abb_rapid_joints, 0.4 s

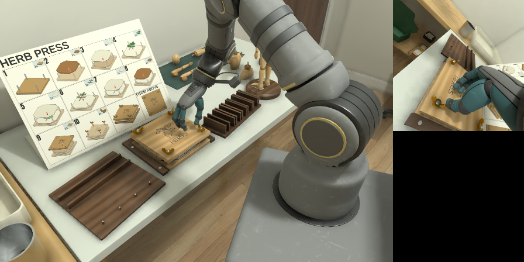R joints 19 45 -34 103 66 71 -144, 389 -207 71, 0 0 -100, 57 82 0, 25, tips 15 23 104, 18 60 106, 4 60 105. Torso joints 578. Base. Camera 112 434 586, 30 -73 -61, -93 -36 -2
MoveAbsJ [19.3,44.7,-33.9,102.6,65.7,70.8,-144.1], vmax, fine, tool0;
g_MoveTo 24.9;
Set_thumb [14.9,22.8,103.7];
Set_index [17.8,60.3,105.7];
Set_middle [3.6,60.3,105.2];
Set_torso [577.7];
Set_base [0.0,0.0,0.0];

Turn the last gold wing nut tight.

MoveAbsJ [18.1,43.4,-35.1,109.8,67.4,68.9,-149.9], vmax, fine, tool0;
g_MoveTo 29.5;
Set_thumb [11.0,18.7,104.5];
Set_index [17.8,60.2,105.7];
Set_middle [3.6,60.1,105.1];
Set_base [-0.2,0.0,0.0];
